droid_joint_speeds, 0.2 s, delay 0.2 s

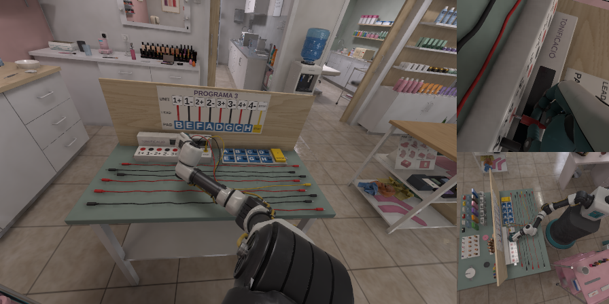R joints 17 43 83 -15 -47 -12, 529 -644 71, 9 -90 -43, 100 9 0, 0, tips 16 36 106, 18 56 108, 7 45 62, -10 43 56, -22 42 51. Torso joints 244. Base. Head -62 34. Camera 94 -83 574, 31 -73 -61, -88 -46 11

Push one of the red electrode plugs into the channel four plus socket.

[0.00, 0.00, 0.00, 0.00, 0.00, 0.00, 1.00, 0.001, 0.003, -0.007, 0.002, -0.002, -0.007, 0.000, 0.000, 0.000, 0.000, 0.000, 0.000, 0.000, 0.000, 0.000, 0.000, 0.000, 0.000, 0.00, 0.00, 0.00]
